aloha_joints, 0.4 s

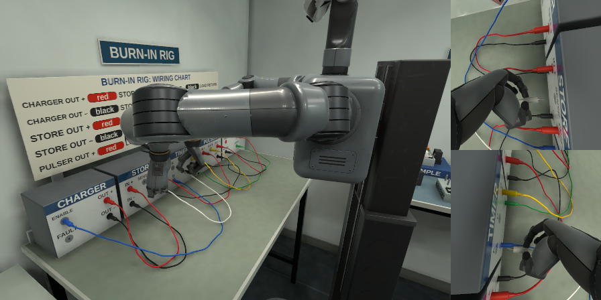R joints 79 51 -86 93 -97 76 17, 542 -77 91, 51 34 -79, -53 -60 -60, 0, tips 17 34 107, 25 56 108, 6 45 63, -14 43 56. L joints 82 50 -91 85 -88 65 -21, 575 52 92, 26 -61 -75, 19 -73 66, 0, tips 17 -35 107, 25 -57 108, 6 -45 63, -14 -43 57. Torso joints 672. Base. Camera 130 707 495, 27 -90 -33, -96 -29 0
[1.433, 0.880, -1.586, 1.491, -1.534, 1.135, -0.359, 0.00, 0.017, -0.035, 0.107, 0.025, -0.057, 0.108, 0.006, -0.045, 0.063, -0.014, -0.043, 0.057, 1.383, 0.885, -1.500, 1.632, -1.700, 1.323, 0.300, 0.00, 0.017, 0.034, 0.107, 0.025, 0.056, 0.108, 0.006, 0.045, 0.063, -0.014, 0.043, 0.056, 0.672, 0.000, 0.000, 0.000]

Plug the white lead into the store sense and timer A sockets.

[1.430, 0.829, -1.574, 1.395, -1.518, 1.139, -0.395, 0.00, 0.019, -0.041, 0.104, 0.024, -0.050, 0.104, 0.006, -0.045, 0.063, -0.013, -0.043, 0.057, 1.380, 0.870, -1.493, 1.560, -1.693, 1.316, 0.254, 0.00, 0.020, 0.040, 0.105, 0.024, 0.050, 0.105, 0.006, 0.045, 0.063, -0.013, 0.043, 0.056, 0.672, 0.000, 0.000, 0.000]
